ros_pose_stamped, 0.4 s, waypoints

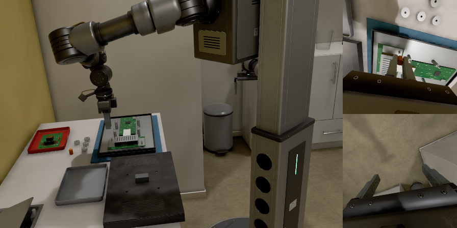R 425 -503 25, 0 0 -100, 74 68 0, 110. L 451 364 103, 0 0 -100, 82 -58 0, 14. Base. Camera -702 972 645, 72 -59 -37, -65 -76 -6
right_pose: {position: {x: 0.4246, y: -0.5033, z: 0.0249}, orientation: {x: -0.402, y: -0.915, z: 0.000, w: 0.000}}
right_gripper: {position: 0.1100}
left_pose: {position: {x: 0.4514, y: 0.3643, z: 0.1031}, orientation: {x: 0.888, y: 0.460, z: 0.001, w: 0.000}}
left_gripper: {position: 0.0138}
base: {forward: 0.0000, left: 0.0000, turn_left: 0.000}

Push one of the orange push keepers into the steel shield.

right_pose: {position: {x: 0.4247, y: -0.5031, z: 0.0250}, orientation: {x: -0.402, y: -0.915, z: 0.000, w: 0.000}}
left_pose: {position: {x: 0.4461, y: 0.3583, z: 0.1020}, orientation: {x: 0.888, y: 0.461, z: 0.001, w: 0.000}}
left_gripper: {position: 0.0000}
